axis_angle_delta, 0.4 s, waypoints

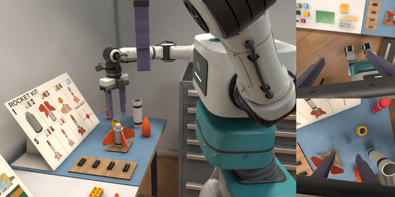R 439 -342 120, -1 0 -100, -67 -74 0, 62. L 301 168 472, 0 0 -100, 0 -100 0, 128. Base. Camera 292 736 590, 0 -93 -35, -100 1 -3

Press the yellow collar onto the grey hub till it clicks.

right position: 2.3 -9.4 -4.5; rotation: -0.04 -0.03 1.00 10.2
left position: 0.0 0.0 0.0
base: 0.0 0.0 0.0
